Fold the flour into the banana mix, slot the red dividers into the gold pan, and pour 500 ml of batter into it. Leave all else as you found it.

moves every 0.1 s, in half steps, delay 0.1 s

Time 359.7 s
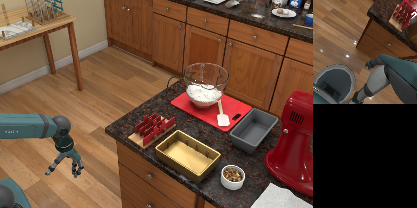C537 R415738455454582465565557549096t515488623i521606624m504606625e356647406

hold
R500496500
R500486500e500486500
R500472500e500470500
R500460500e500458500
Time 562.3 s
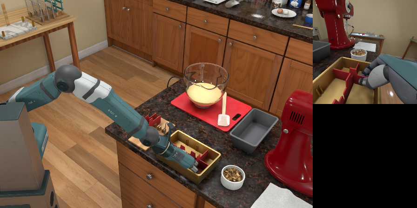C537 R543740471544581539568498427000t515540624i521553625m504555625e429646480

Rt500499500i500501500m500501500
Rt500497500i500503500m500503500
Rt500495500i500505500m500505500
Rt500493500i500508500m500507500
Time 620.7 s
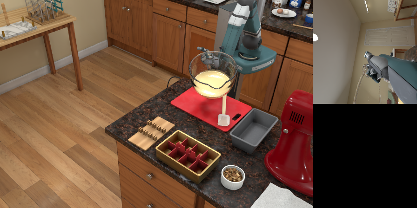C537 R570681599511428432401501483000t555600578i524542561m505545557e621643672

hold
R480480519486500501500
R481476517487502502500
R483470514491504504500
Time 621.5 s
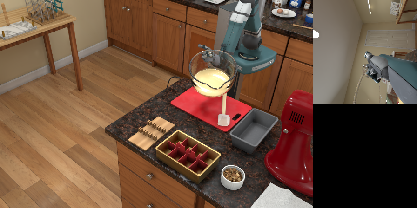C537 R571678598511432428401498487000t555600578i524542561m505545557e624641675

R488464505492508507500
R488464498494508506500e501496510
R487466490497506505500m500503496
R484470480495506504500
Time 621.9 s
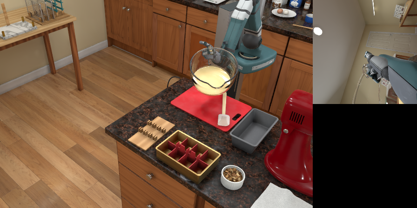C537 R571674595511436424401494491000t555600578i524542560m505545557e626639677

R481470469495504504500
R476476461495502502500m500503496
R476480457493500501500
R476482457493500501500
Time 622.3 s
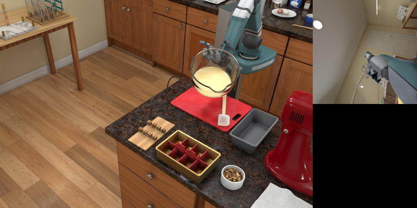C537 R570672585511443419401492491000t555600578i524543560m505544556e626640675

R476482457494500499500
R475484459494500499500
R478482458494500499500
R476484457496500500500
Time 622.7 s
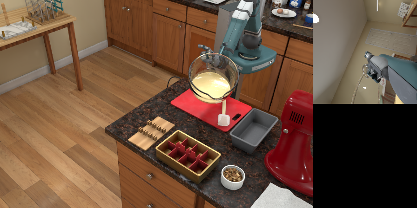C537 R567671574513446417401493490000t555600578i524543559m505544556e625642671

R477482455496500500500
R478482458496500500500
R478482458494500499500
R478482458496500500500
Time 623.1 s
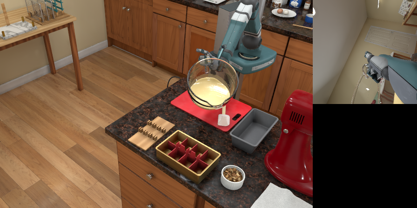C537 R564671564513449415401494488000t555600578i524543559m505544556e623645667

R477482455496500500500
R479480456496500500500
R479482456496500500500
R479480456496500500500
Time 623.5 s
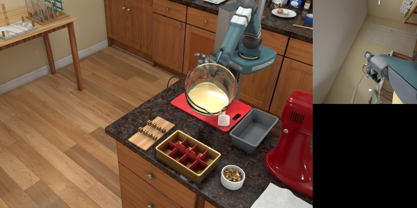C537 R561671551514453413401495487000t555600578i524543559m505544556e621650661

R479480456496500500500
R479480456497500501500
R479480456497502501500
R481480457497500501500
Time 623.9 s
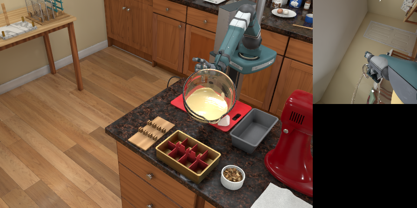C537 R558671541515457411401496486000t555600578i524543559m505544556e619654657

R482480455496500500500
R482480455497500501500
R481480457497500501500
R482478462497502501500
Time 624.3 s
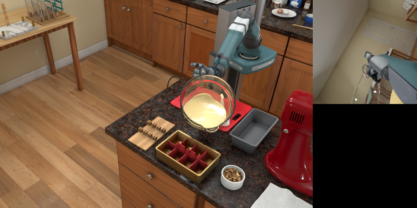C537 R556672529516461409401496485000t555600578i524543559m505544556e617661651

R484478471
R487478481495502502500
R491478492
R495478502
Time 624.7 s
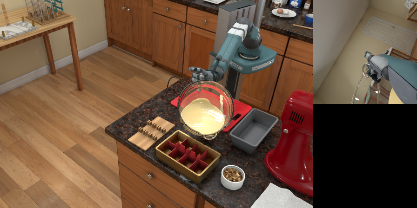C537 R553672521516464408401496484000t555600578i524543559m505544556e615667646

hold
hold
hold
hold
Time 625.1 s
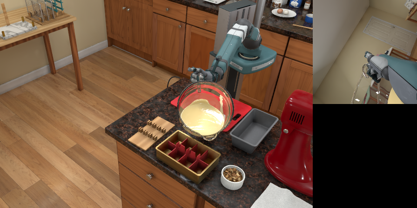C537 R552672520516465408401496485000t555600578i524543559m505544556e615668646

hold
hold
R500480509491500500500
hold
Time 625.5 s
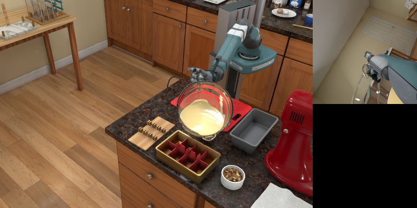C537 R552672520516465408401496485000t555600578i524543559m505544556e615668646

hold
R499478506
hold
hold
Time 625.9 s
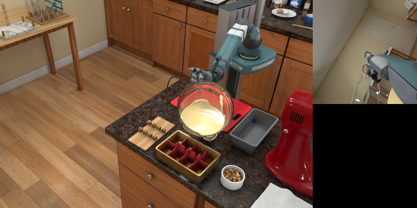C537 R552672520516465408401497484000t555600578i524543559m505544556e615668646

hold
hold
hold
hold
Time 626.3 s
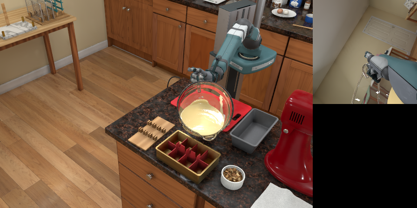C537 R552672520516464408401497484000t555600578i524543559m505544556e615668646

hold
hold
hold
hold
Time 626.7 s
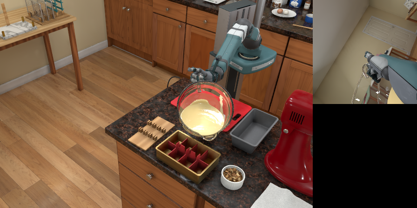C537 R552672520516464408401497484000t555600578i524543559m505544556e615668646

hold
hold
hold
hold
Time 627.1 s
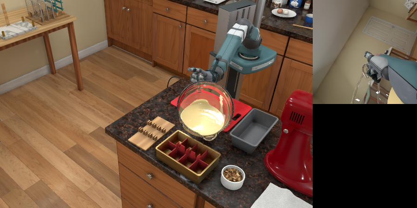C537 R552672520516465408401497484000t555600578i524543559m505544556e615668646

hold
hold
hold
hold
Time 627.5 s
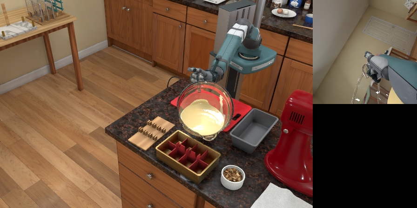C537 R552672520516465408401497484000t555600578i524543559m505544556e615668646

hold
hold
hold
hold
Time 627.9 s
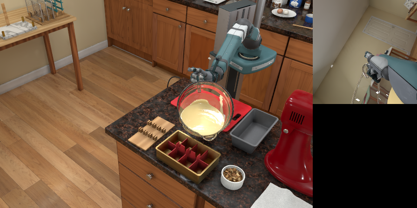C537 R552672520516465408401497484000t555600578i524543559m505544556e615668646

hold
hold
hold
hold
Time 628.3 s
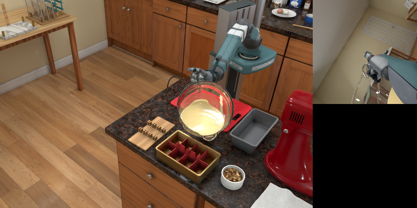C537 R552672520516465408401497484000t555600578i524543559m505544556e615668646

R500480504494502503500
R502480501495502504500
R501480498497502505500
R500478500497502505500
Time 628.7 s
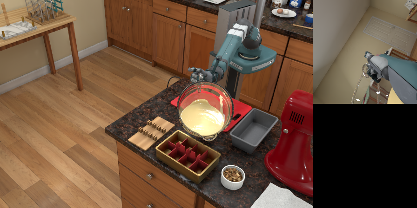C537 R553672520516466407401496485000t555600578i524543559m505544556e615668646

R500480500497502505500
R500480500497502505500
R501482498499502506500
R501482498499502506500
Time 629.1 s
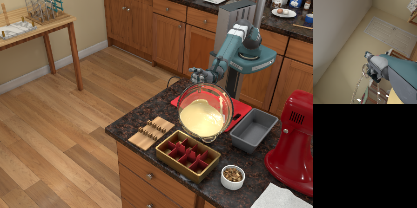C537 R553672518516470406401493486000t555600578i524543559m505544556e615669645

R501482498499502506500
R501482498499502506500
R504482497499502506500
R504482497500502504500
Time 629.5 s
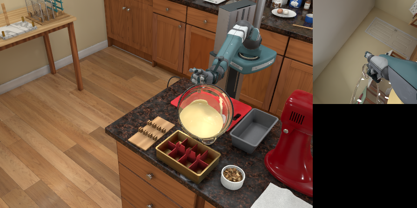C537 R553672516516475404401490486000t555600578i524543559m505544556e615670644

R499480497500502504500
R497478498501502503500
R495480497501502503500
R497480498501502503500
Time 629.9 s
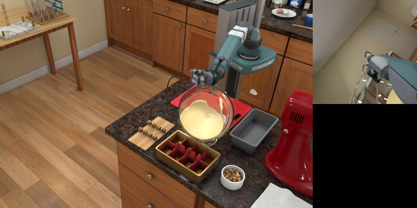C537 R552672514515479403401489486000t555600578i524543559m505544556e615671644

R495482497501502503500
R495482497502502501500
R495482497502502501500
R497480496501502503500
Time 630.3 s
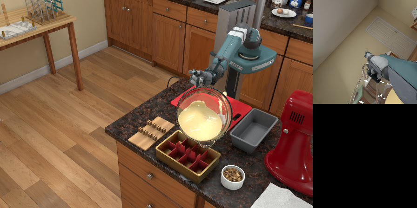C537 R551673512515483403401490487000t555600578i524543559m505544556e614673643

R497480496501502503500
R497482496502502501500
R497480498502502501500
R497480498502502501500
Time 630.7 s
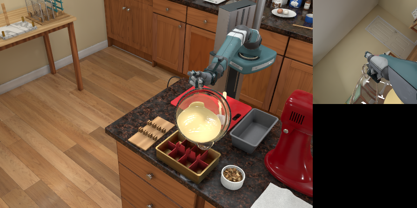C537 R550673509515487402401490487000t555600578i524543559m505544556e613676642

hold
hold
hold
R503478506498500503500
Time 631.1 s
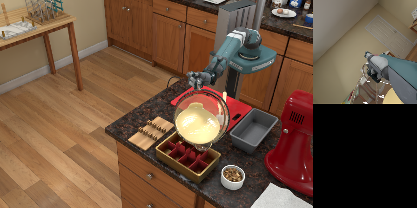C537 R549673508514490402401491487000t555600578i524543559m505544556e613677641

hold
R503480506
hold
hold
